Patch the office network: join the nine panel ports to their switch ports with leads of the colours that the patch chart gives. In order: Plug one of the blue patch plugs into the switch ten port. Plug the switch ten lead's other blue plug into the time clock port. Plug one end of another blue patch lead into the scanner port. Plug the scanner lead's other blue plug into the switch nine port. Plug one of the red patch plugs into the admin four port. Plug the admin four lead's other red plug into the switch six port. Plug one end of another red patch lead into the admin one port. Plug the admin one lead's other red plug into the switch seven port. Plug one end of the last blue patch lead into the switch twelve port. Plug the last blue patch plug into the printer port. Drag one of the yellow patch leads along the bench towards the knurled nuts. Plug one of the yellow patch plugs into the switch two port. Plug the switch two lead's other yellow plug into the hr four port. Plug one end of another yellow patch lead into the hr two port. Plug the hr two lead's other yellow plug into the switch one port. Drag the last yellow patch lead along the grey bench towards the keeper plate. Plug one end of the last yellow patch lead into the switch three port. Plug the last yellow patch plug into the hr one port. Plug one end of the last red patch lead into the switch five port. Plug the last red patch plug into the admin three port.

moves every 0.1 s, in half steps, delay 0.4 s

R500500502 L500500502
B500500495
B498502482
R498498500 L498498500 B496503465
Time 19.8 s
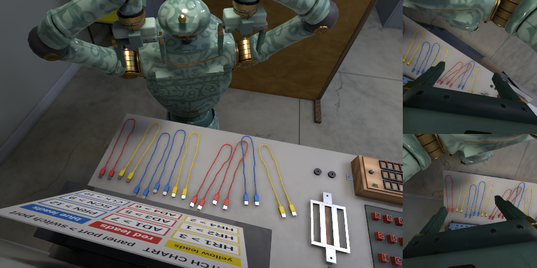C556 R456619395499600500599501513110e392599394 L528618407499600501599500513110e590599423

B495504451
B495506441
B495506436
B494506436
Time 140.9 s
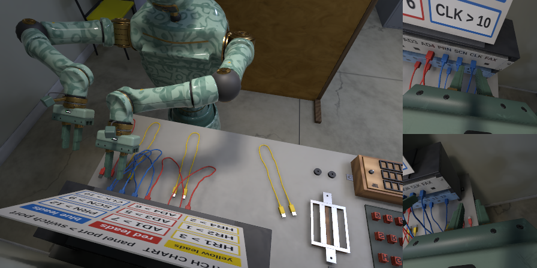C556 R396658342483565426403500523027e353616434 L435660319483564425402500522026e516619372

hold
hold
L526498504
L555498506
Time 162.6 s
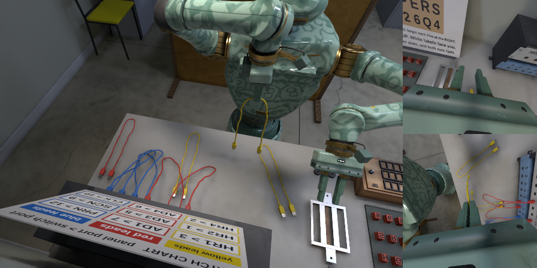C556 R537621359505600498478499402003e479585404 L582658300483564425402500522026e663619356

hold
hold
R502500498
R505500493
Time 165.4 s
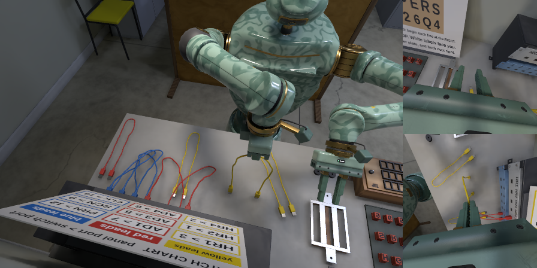C556 R534639324504600498478499402003e496597386 L582659300483564425402500522026e663619356

R517558574
R516558572
R516558572502500502500
R514558573
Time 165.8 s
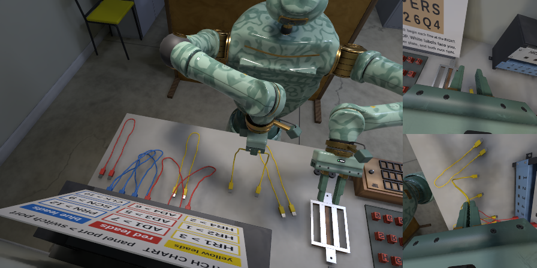C556 R538654337505600497478498403003e482602388 L582658300483564425402500522026e663619356

R514560573
R514560571
R514558562
R512554553
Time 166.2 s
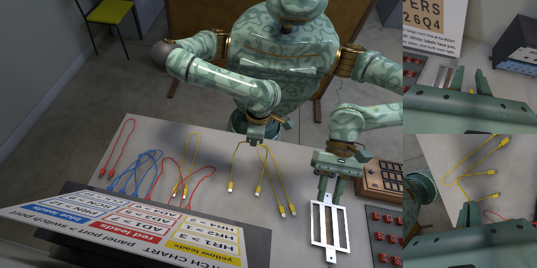C556 R541667353505600497478499403003e475607389 L582658300483564425402500522026e663619356

R510552543
R508552537
R508552533
R508552533
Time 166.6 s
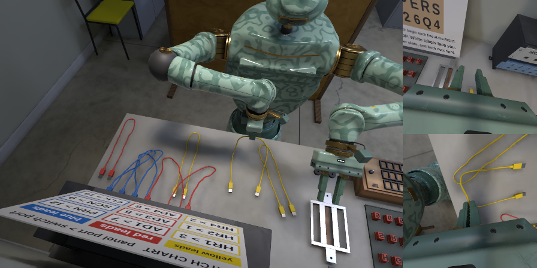C556 R545681367505600498478499403003e472613388 L582658300483564425402500522026e663619356

R507550529
R504548528
R504538520
R502526510500500500522
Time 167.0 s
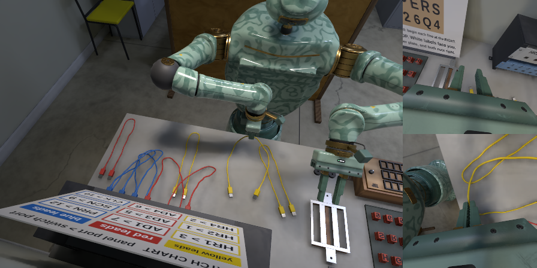C556 R546693375505600498478499402003e473620385 L582658300483564425402500522026e663619356

hold
R500502502
hold
R500494500
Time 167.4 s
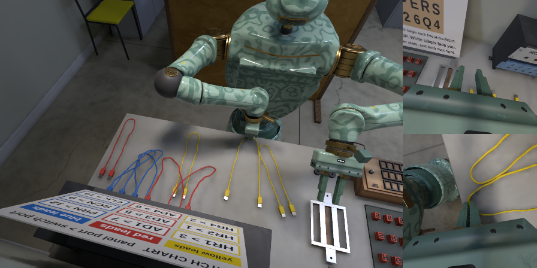C556 R547702380505600498478499402003e475626382 L582658300483564425402500522026e663619356

R500466500
R498434500500502500500
R498410498500506500500
R495404495500510498500
R491426488499520494500
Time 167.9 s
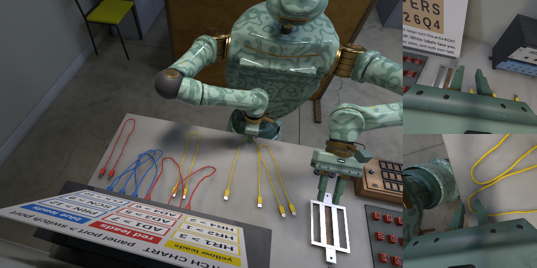C556 R548703380505600498478499402025e475627382 L582658300483564425402500522026e663619356

R486454483498530490500
R483470479496536491500
R483480479496536491500
R485484481496536491500
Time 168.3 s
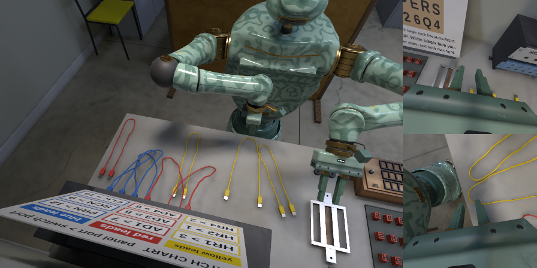C556 R547685379506600497474499404025e472617386 L583658300483564425402500522026e663619356

R485484479494536491500
R483484479492534494500
R483484479492534494500
R483484477492536494500
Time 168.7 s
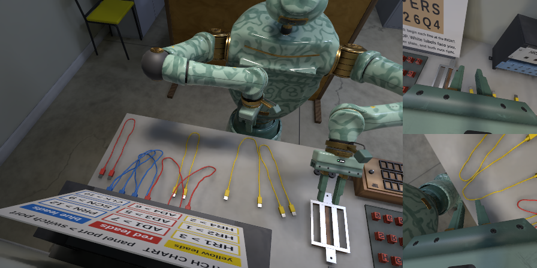C556 R544677375512599492450499413025e465616391 L582658300483564425402500522026e663619356

R483484477492536494500
R481484480492534494500
R481484480490534494500
R481484478491536496500e493488514
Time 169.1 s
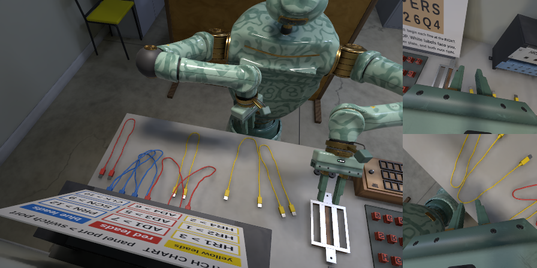C556 R540674370515597484429499430025e461616395 L582658300483564425402500522026e663619356

R481484478491536496500
R481484478489536498500
R481484480489534498500
R481484480489534498500
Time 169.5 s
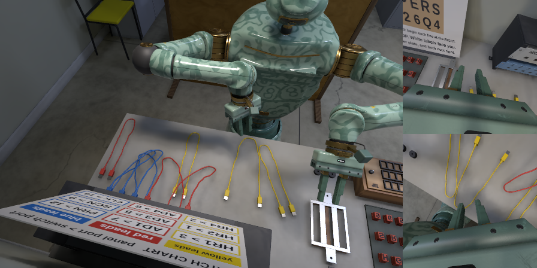C556 R536670365514595473412500452025e457616399 L582658300483564425402500522026e663619356

R479484478489536498500
R479484478490536500500
R479482480490534500500
R480484482490532502500
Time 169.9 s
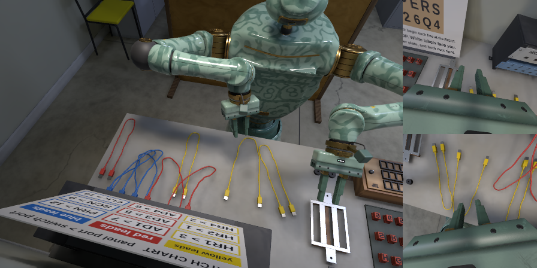C556 R531667360508593463403499477025e457614401 L582658300483564425402500522026e663619356

R480486484490530502500
R487488487492524502500
R492492492496514501500
R496496499498506500500
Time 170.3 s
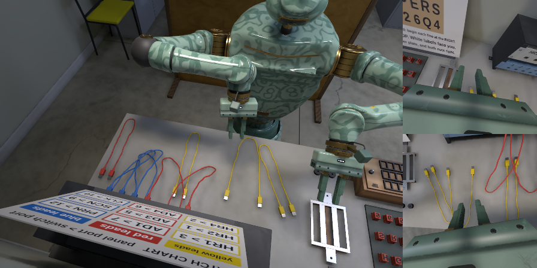C556 R527663355498589455400500504025e458611401 L582658300483564425402500522026e663619355

hold
hold
R500500500
hold
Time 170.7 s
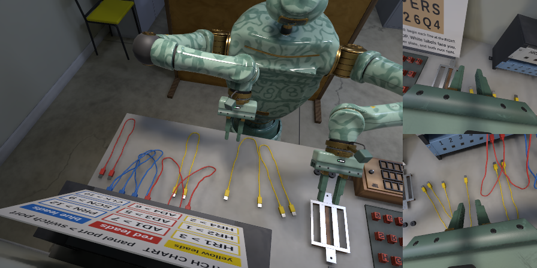C556 R523661352489587452402500522025e460609400 L582658300483564425402500522026e663619355

hold
R502500502
hold
hold
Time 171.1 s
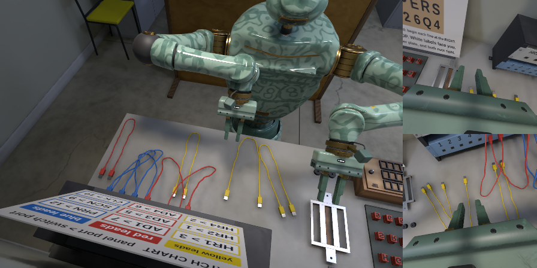C556 R523661352488587451403500523025e460609400 L582658300483564425402500522026e663619355

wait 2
R503500503502498500500
R508504506504494499500e498496502
R515506511507488496500e499494504
R520508516511482493500e495500505
R525510519512478491500e495506503
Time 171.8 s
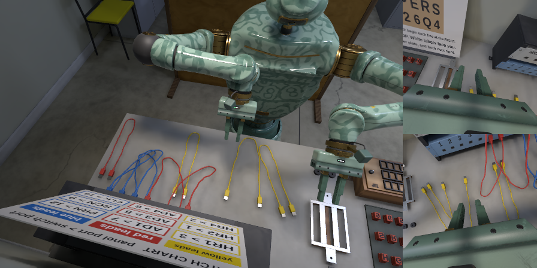C556 R523661352488587451403500523025e460609400 L582658300483564425402500522026e663619355

R532510523514474489500e493506504
R539508528515470484500e491506506
R546506533516468478500e490506509
R554502537517466474500e488506509
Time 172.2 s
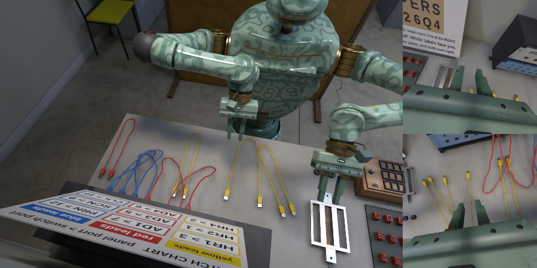C556 R526663354495589455401501514025e460608401 L582658300483564425402500522026e663619356

R558494540515464468500e488506511
R565484541512464462500e486508511
R569470542509464457500e484510512
R570456539507468449500e485510514
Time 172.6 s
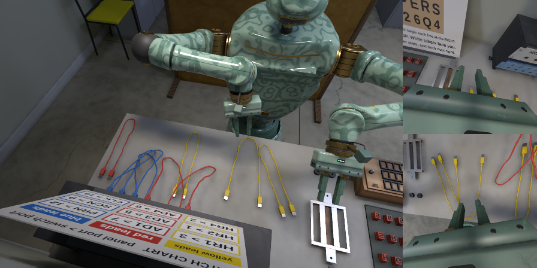C556 R535665360514593467401512493025e458609402 L582658300483564425402500522026e663619356

R571442531504472444500e484514512
R566426520498478439500e484516512
R557414506494488436500e483512516
R547402489489498435500e483516514
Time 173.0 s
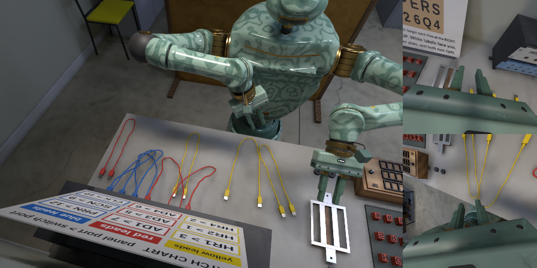C556 R549662369545588483413539469025e456610404 L582658300483564425402500522026e663619356

R530394471485510436500e485518514
R511392450484522438500e481518517
R491398434483532442500e485516516
R471406418483542451500e485514514
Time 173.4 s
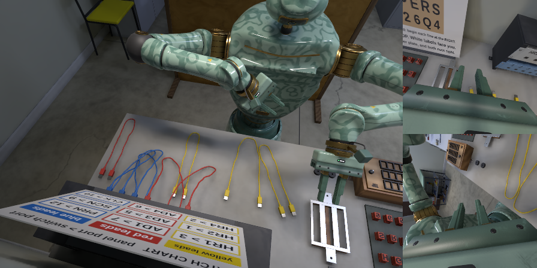C556 R563647373580560493443570457025e453612407 L582658300483564425402500522026e663619356

R450424407485550460500e485510516
R430444401487558470500e485516514
R416468400490564484500e486516511
R403494405497566497500e490514510
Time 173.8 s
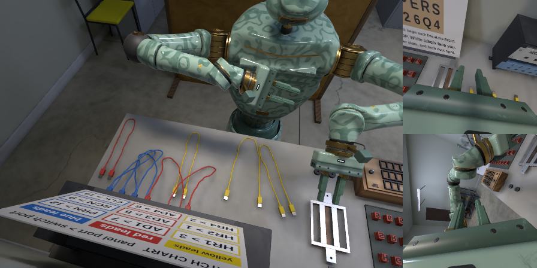C556 R567624363595517476473584452025e449614410 L582658300483564425402500522026e663618356

R397516415503564505500e490514510
R393538426510562516500e494512508
R393554444518558527500e494508510
R397566464524550534500e493506506
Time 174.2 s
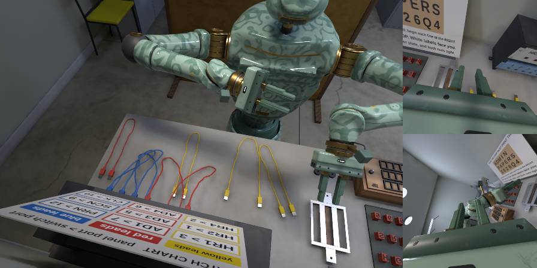C556 R553612342579493439472585455025e447617413 L582658300483564425402500522026e663618356

R403576481531542538500e493506506
R411584496536536541500e495506503
R420584510538528543500e495504503
R430578524540518542500e495500505
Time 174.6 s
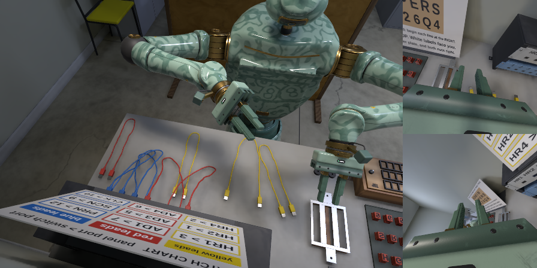C556 R530619326544505410447582479025e445620415 L582658300483564425402500522026e663619356

R438572535542510542500e497500505
R446566541541504538500e497502505
R454558543541500534500e497506503
R463550543538496530500e497504503
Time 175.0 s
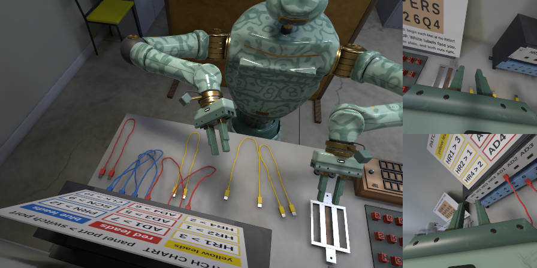C556 R510636324513536408423563514025e443622417 L582659300483564425402500522026e663619355

R469540542535494527500e497502503
R474532539530492522500e502500500
R481526533525492519500e498504500
R484520528522492514500
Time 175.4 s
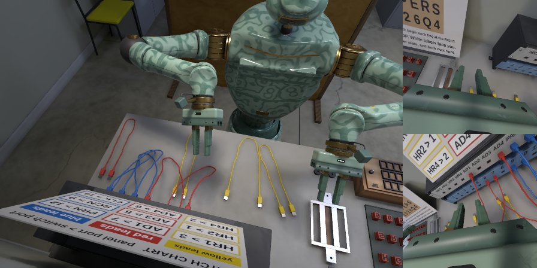C556 R498651332495563423410532531025e442623418 L582658300483564425402500522026e663619356

R489514523517494511500
R493508516512496508500
R498504509
hold
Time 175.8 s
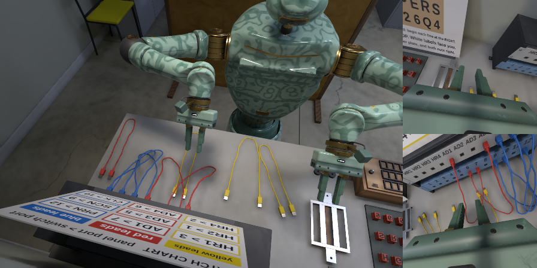C556 R492659340487577438405508531025e442624419 L582658300483564425402500522026e663619356

hold
L478500519504498499500
L456502539508496498500
L436504552510494498500
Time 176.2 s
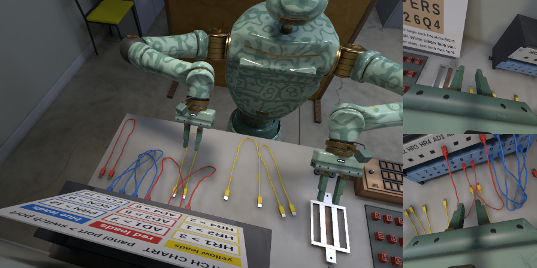C556 R490661344484582445404500528025e442623419 L582658300483564425402500522026e663619356

L427504560512492499500
L426506562514492499500
L426508562514492497500
L425518560512494497500
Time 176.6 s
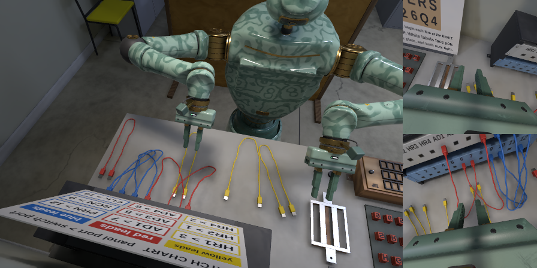C556 R490661344484582445404500528025e442623419 L578659304485567427402500520026e658616354

L430534555506494499500
L448558541500494500500
L463576525492498502500
L481588508486500503500
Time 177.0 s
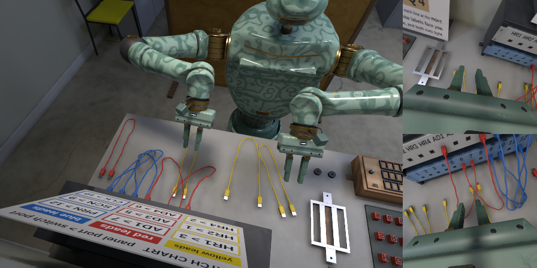C556 R490661344484582445404500528025e442623419 L561660318490573433401500514026e639609352

L494590499484500504500
L500576498486500501500
L502556500490500500500
L502534500492502502500
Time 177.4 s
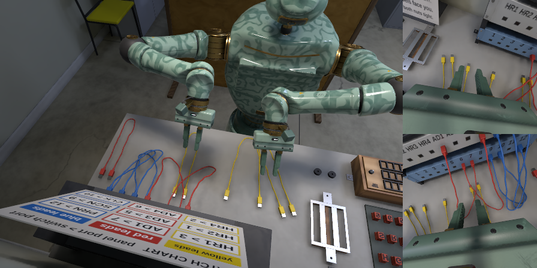C556 R490661344484582445404500528025e442623419 L549672327493573432401500511026e622610351

L502518500
hold
hold
hold
